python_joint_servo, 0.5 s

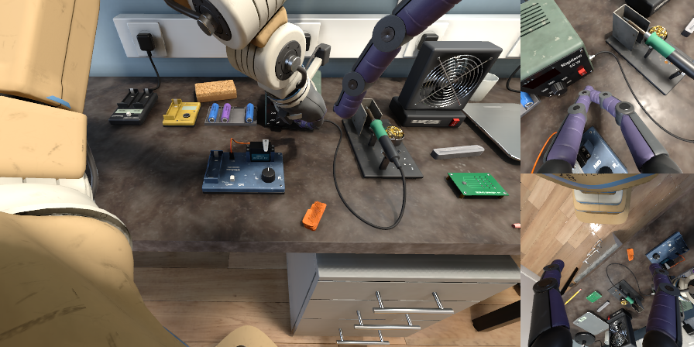R joints 159 -19 -120 49 62 109 -149, 279 56 1011, 0 0 -100, 0 100 0, 126, tips 0 -74 146, 0 74 147. L joints -30 144 57 132 -68 -10 -84, 474 272 819, 64 6 -77, 8 -100 0, 0, tips 0 -20 140, 0 -30 158. Torso joints 232. Camera 122 59 1100, 48 50 -72, 72 -70 0
right.servo_j([2.782, -0.337, -2.097, 0.860, 1.084, 1.904, -2.600])
right.gripper.move(0.126)
right.move_thumb(0.000, -0.074, 0.146)
right.move_index(0.000, 0.074, 0.147)
left.servo_j([-0.518, 2.515, 1.002, 2.312, -1.181, -0.175, -1.471])
left.gripper.move(0.000)
left.move_thumb(0.000, -0.020, 0.140)
left.move_index(0.000, -0.030, 0.158)
torso.move(0.232)

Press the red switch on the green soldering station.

right.servo_j([2.783, -0.337, -2.097, 0.862, 1.085, 1.903, -2.598])
left.servo_j([-0.600, 2.473, 0.969, 2.175, -1.130, -0.228, -1.645])
left.move_thumb(0.000, -0.033, 0.129)
left.move_index(0.000, -0.017, 0.157)
